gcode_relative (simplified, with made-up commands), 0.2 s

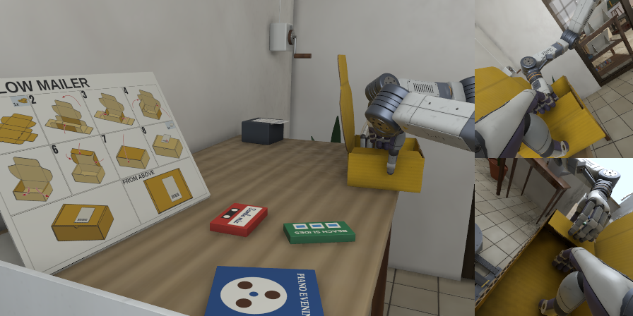R 575 -33 797, 1 1 -100, -7 100 1, 70, tips 15 3 124, 21 87 125, 4 89 125, -12 90 121, -27 89 109. L 544 92 854, 4 -42 -90, -9 90 -43, 71, tips 15 -4 124, 21 -91 126, 4 -91 125, -13 -90 121, -28 -92 108. Base. Camera 483 1091 1079, 40 -89 -24, -91 -41 0

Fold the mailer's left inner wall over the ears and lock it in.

T1 G91 G1 X0.0 Y0.0 Z0.0 A0.0 B0.0 C0.0 S68.8
T2 G91 G1 X0.0 Y0.0 Z0.0 A0.0 B0.0 C0.0 S70.8
